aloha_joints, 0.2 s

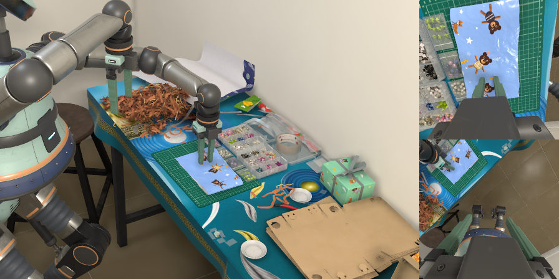R joints 130 9 -92 85 -50 97 -102, 348 13 1074, 0 0 -100, 0 -100 0, 80. L joints 72 39 -74 79 76 -92 -10, 513 245 768, -1 0 -100, -74 -67 1, 20. Torso joints 236. Camera 868 -1152 1808, -20 81 -56, 96 26 4
[1.251, 0.689, -1.284, 1.387, 1.322, -1.612, -0.181, 0.25, 2.277, 0.160, -1.607, 1.490, -0.880, 1.696, -1.779, 1.00, 0.236]

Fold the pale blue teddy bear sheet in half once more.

[1.233, 0.683, -1.289, 1.375, 1.312, -1.592, -0.187, 0.25, 2.274, 0.157, -1.609, 1.484, -0.881, 1.697, -1.782, 1.00, 0.236]
